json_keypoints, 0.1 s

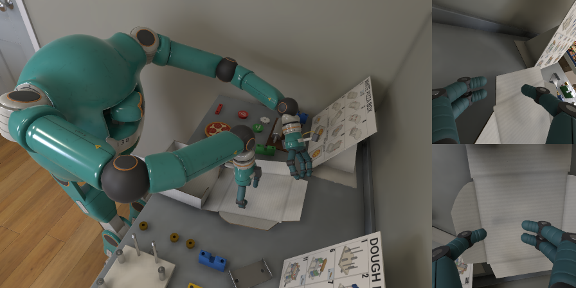R 572 -3 96, 20 10 -97, -3 100 10, 54, tips 0 -36 134, 12 35 135, -12 35 135. L 708 131 109, 50 -62 -61, -37 -79 49, 54, tips 0 36 135, 12 -35 135, -12 -35 135. Base. Camera 655 -552 798, -26 69 -68, 91 40 7
{"right": {"points": [547.9, -15.3, 213.2, 573.1, -40.3, 92.7, 571.1, 33.3, 99.8], "thumb": [0.0, -36.1, 133.6], "index": [11.5, 35.3, 134.8], "middle": [-11.5, 34.8, 134.9]}, "left": {"points": [648.3, 205.4, 181.7, 694.4, 102.2, 126.9, 721.9, 160.5, 90.3], "thumb": [0.0, 36.2, 134.6], "index": [11.5, -35.0, 135.0], "middle": [-11.5, -35.2, 135.4]}, "base": [0.0, 0.0, 0.000]}

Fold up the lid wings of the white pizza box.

{"right": {"points": [532.2, 14.2, 183.4, 558.7, -21.5, 65.9, 558.0, 52.6, 66.6], "thumb": [0.0, -35.6, 133.1], "index": [11.5, 34.7, 134.9], "middle": [-11.5, 34.5, 134.8]}, "left": {"points": [659.3, 197.5, 147.8, 706.1, 94.1, 94.0, 733.7, 152.3, 57.3], "thumb": [0.0, 36.2, 134.5], "index": [11.5, -34.9, 135.1], "middle": [-11.5, -35.9, 135.4]}, "base": [0.0, -0.1, 0.000]}
